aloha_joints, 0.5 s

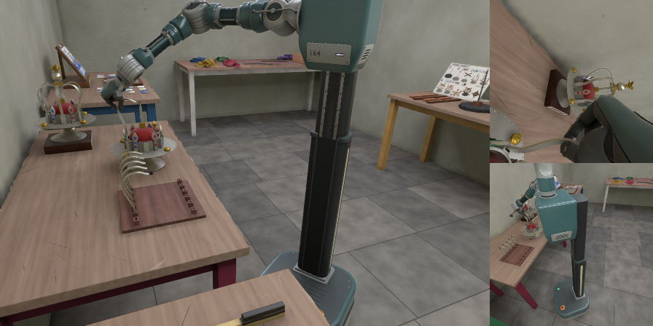R joints 17 92 -51 78 41 -64 66, 299 -747 976, -47 -29 -83, 47 -88 4, 0, tips 16 39 124, 16 54 126, 6 45 63, -10 43 55, -22 42 51. Torso joints 817. Base. Camera 1093 364 1308, -77 -49 -40, -55 84 3
[0.300, 1.599, -0.894, 1.360, 0.723, -1.110, 1.157, 0.00, 0.016, 0.039, 0.124, 0.016, 0.054, 0.126, 0.006, 0.045, 0.063, -0.010, 0.043, 0.055, -0.022, 0.042, 0.051, 0.817, 0.000, 0.000, 0.000]

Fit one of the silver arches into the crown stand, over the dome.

[0.295, 1.590, -0.898, 1.350, 0.717, -1.101, 1.164, 0.00, 0.016, 0.050, 0.121, 0.018, 0.044, 0.122, 0.006, 0.045, 0.063, -0.010, 0.043, 0.055, -0.021, 0.042, 0.051, 0.817, 0.000, 0.000, 0.000]
